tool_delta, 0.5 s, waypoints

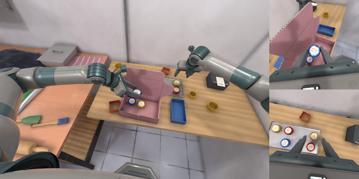R 326 572 585, 6 91 41, 99 0 -14, 70. L 10 521 400, 61 76 23, 36 0 -93, 55. Base. Head 10 51. Camera 705, 0 78 63, 100 0 0

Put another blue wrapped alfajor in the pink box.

R505502534500505499500 L533529613515497483498
